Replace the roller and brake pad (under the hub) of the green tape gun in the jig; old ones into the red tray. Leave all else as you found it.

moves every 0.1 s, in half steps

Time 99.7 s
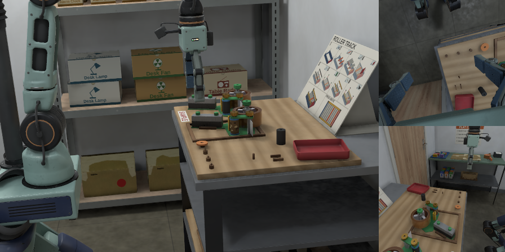C518 R502596609500600500486500599138e415522604

hold
B502502500
B508508499
B515516499
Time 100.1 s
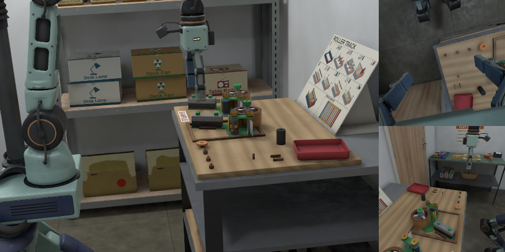C518 R503596610500600500486500599138e416522605

B522523498
B527528498
B531531497
B531532497
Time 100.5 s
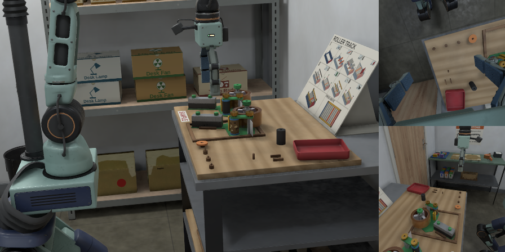C518 R514596624500600500487500599138e425522618

B530530497
B525526498
B520521498
B513514499
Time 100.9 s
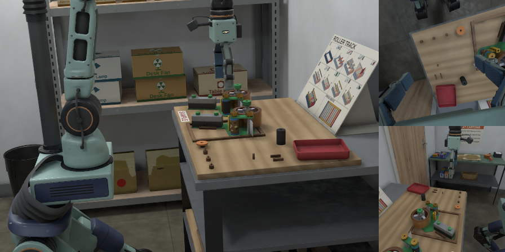C518 R523596636499600500488500599138e435522631

B506506500
hold
hold
hold
